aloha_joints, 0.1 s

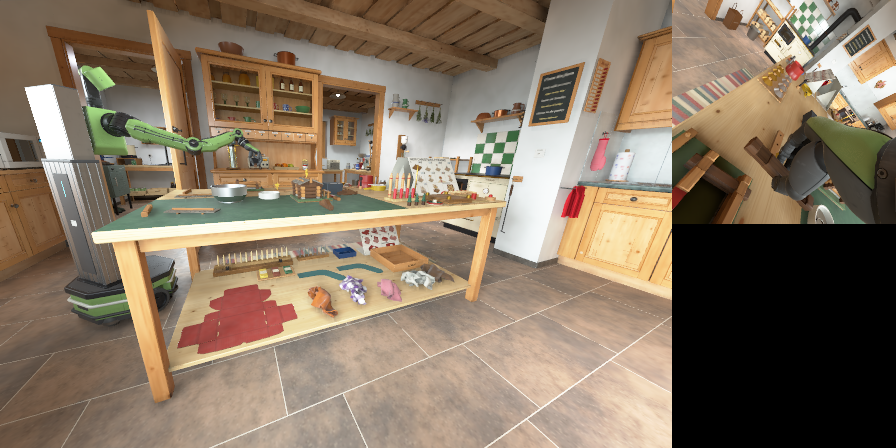R joints 58 45 49 -82 13, 556 -660 952, -19 -15 -97, 62 -79 0, 15, tips 16 31 124, 23 62 125, 6 61 125, -10 43 56. Torso joints 611. Base. Camera -847 -1730 988, 92 30 -27, 31 -95 2
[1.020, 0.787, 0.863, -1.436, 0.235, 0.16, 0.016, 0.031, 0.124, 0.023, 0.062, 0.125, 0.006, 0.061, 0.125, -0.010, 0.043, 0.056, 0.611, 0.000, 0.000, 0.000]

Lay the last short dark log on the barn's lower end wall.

[1.019, 0.787, 0.863, -1.435, 0.235, 0.00, 0.018, 0.047, 0.119, 0.021, 0.052, 0.122, 0.006, 0.055, 0.123, -0.010, 0.043, 0.056, 0.611, 0.000, 0.000, 0.007]
